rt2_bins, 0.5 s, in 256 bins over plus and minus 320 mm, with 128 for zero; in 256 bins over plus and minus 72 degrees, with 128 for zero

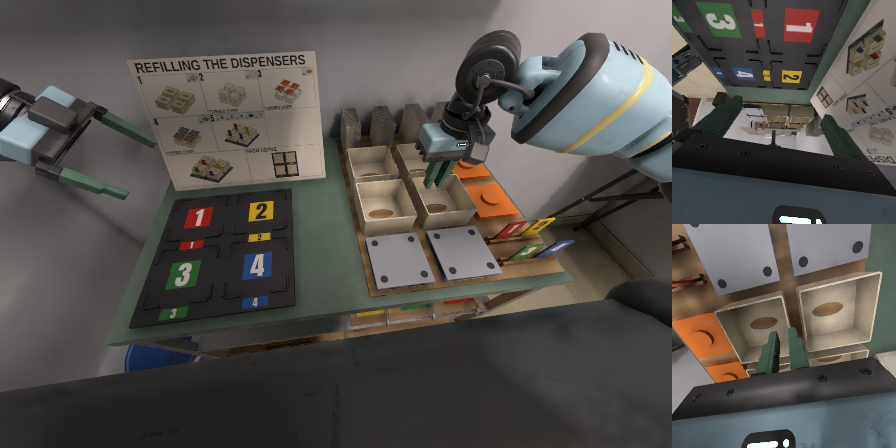R 499 -263 967, 0 -1 -100, 0 100 -1, 14. L 540 298 1042, 0 -65 -76, 98 -13 11, 110. Base. Head -8 55. Camera 184 -10 1303, 57 -8 -82, -14 -99 0

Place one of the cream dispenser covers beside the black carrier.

0 132 130 122 128 128 128 224 128 128 128 128 128 128 0 128 128 128 128 128
